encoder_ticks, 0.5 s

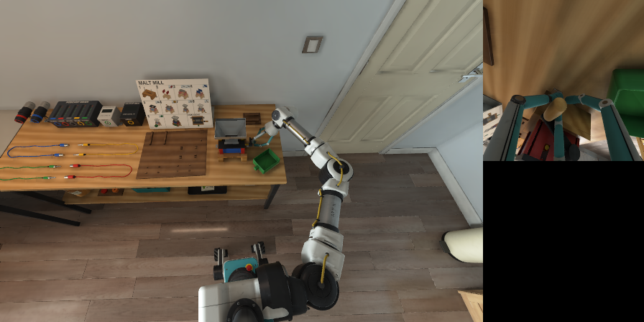R joints 93 36 -88 64 115 -72 -152, 758 -173 40, 4 52 -85, -100 9 1, 7, tips 0 -8 199, 1 9 198, -12 -5 199. Torso joints 254. Base. Camera 153 -16 979, 47 -6 -88, -13 -99 0
3106,2460,1045,2774,3351,1227,316,7,0,-8,199,1,9,198,-12,-5,199,254,0,0,2048

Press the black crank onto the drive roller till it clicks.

3108,2477,1047,2796,3347,1231,320,18,0,-16,200,13,8,200,-13,9,200,254,0,0,2048
